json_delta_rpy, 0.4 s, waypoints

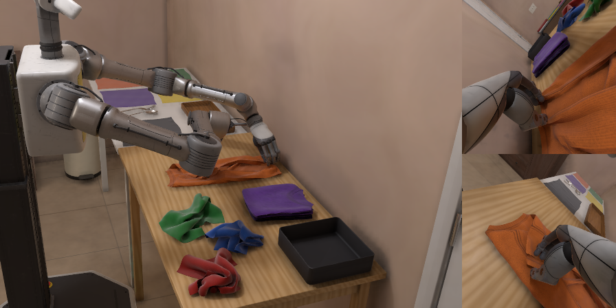R 541 22 811, 6 -18 -98, -27 94 -19, 27, tips 15 29 134, 25 72 135, 7 72 135, -11 73 131. L 801 59 815, 27 -18 -95, -12 97 -22, 27, tips 15 -29 134, 25 -72 135, 7 -72 135, -11 -73 131. Base. Camera 145 -1669 1747, 25 86 -44, 96 -26 4

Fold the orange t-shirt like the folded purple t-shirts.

{"right": {"position": {"x": 6.8, "y": -20.0, "z": 2.3}, "rotation": {"roll": -4.5, "pitch": -0.9, "yaw": -0.9}, "thumb": {"thumb_x": 0.5, "thumb_y": -0.2, "thumb_z": 0.0}, "middle": {"middle_x": 0.0, "middle_y": 0.0, "middle_z": -0.1}, "ring": {"ring_x": 0.0, "ring_y": 0.1, "ring_z": 0.0}}, "left": {"position": {"x": -1.0, "y": -18.8, "z": 1.5}, "rotation": {"roll": -2.0, "pitch": -0.2, "yaw": 0.0}, "thumb": {"thumb_x": 0.4, "thumb_y": 0.3, "thumb_z": 0.1}, "index": {"index_x": 0.0, "index_y": 0.5, "index_z": 0.1}, "middle": {"middle_x": 0.0, "middle_y": 0.1, "middle_z": 0.0}, "ring": {"ring_x": 0.0, "ring_y": -0.1, "ring_z": 0.0}}, "base": {"forward": 0.2, "left": -0.1, "turn_left": 0.0}}
